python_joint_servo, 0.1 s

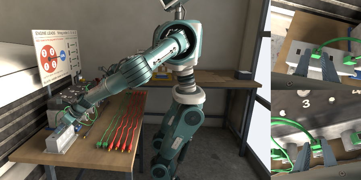R joints 55 18 -81 98 13 -82 80, 528 -21 140, 70 0 -71, -1 -100 0, 24. L joints 64 62 -97 90 28 -29 68, 571 372 92, 71 -1 -71, 0 -100 1, 24. Torso joints 448. Base. Camera 117 1041 512, 13 -94 -31, -99 -13 -2
right.servo_j([0.955, 0.321, -1.416, 1.713, 0.227, -1.430, 1.395])
right.gripper.move(0.024)
left.servo_j([1.118, 1.090, -1.688, 1.571, 0.494, -0.504, 1.195])
left.gripper.move(0.024)
torso.move(0.448)
base.move(0.000, 0.000, 0.000)

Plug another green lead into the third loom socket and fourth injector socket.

right.servo_j([0.954, 0.324, -1.416, 1.729, 0.226, -1.443, 1.398])
right.gripper.move(0.032)
left.servo_j([1.116, 1.100, -1.685, 1.587, 0.487, -0.510, 1.199])
left.gripper.move(0.032)
